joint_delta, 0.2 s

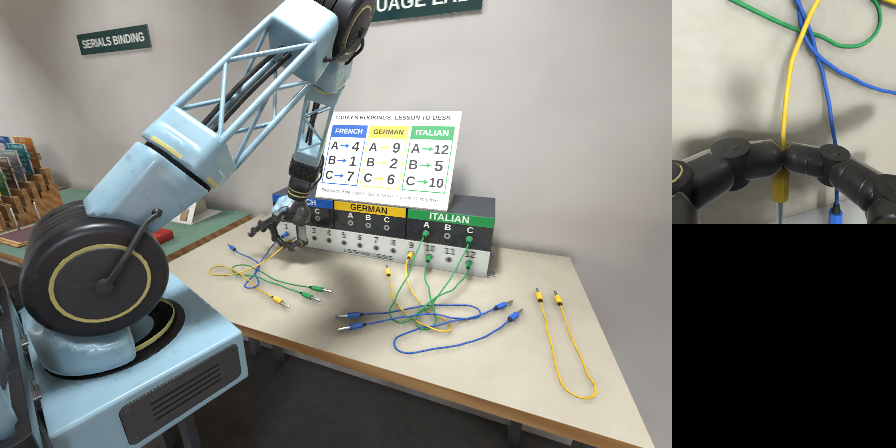R joints 8 48 44 109 -21 37 -64, 582 346 51, -18 27 -95, -26 91 31, 0, tips 0 -13 158, 30 108 169, 0 9 160, -30 108 169. Torso joints 477. Base. Camera 5 -466 501, 66 66 -36, 70 -72 -2

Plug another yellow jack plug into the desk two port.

R494539508444494544449500t500509495i500497502m500485491r500498502 B500500500
